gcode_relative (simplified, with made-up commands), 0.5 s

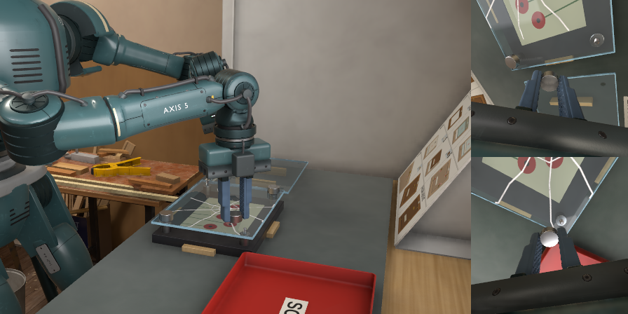R 567 -109 95, 2 1 -100, 76 65 3, 24. L 488 147 108, 37 -6 -93, -78 51 -35, 24. Base. Camera 810 -882 431, -29 91 -28, 95 31 2

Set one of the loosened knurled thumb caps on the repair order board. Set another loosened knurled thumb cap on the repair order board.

T1 G91 G1 X-26.4 Y-36.5 Z-0.5 A0.3 B0.7 C-49.9 S0.0
T2 G91 G1 X97.9 Y57.7 Z-4.0 A10.8 B2.4 C-20.2 S0.0
